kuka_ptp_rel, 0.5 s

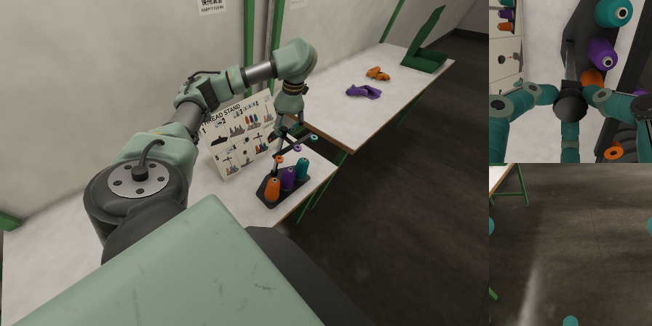R joints 53 108 -47 133 -145 40 -7, 460 -472 492, 94 -3 -34, -20 -86 -47, 142, tips 0 -82 147, 71 41 147, -71 41 147. L joints 72 53 -57 95 133 -139 -144, 508 359 291, 0 0 -100, 60 -80 0, 25, tips 0 21 146, 18 -11 146, -17 -10 146. Torso joints 441. Base. Head 50 50. Camera 74 58 712, 41 49 -77, 77 -64 0

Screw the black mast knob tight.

L: PTP_REL {A1 0.87, A2 0.08, A3 -0.92, A4 -0.22, A5 0.11, A6 0.44, A7 2.35}
L: GRIP(30.1)
L: SET_thumb({thumb_x 0.0, thumb_y 22.7, thumb_z 9.7})
L: SET_index({index_x 24.4, index_y -17.4, index_z 14.3})
L: SET_middle({middle_x -25.6, middle_y -14.0, middle_z 14.0})
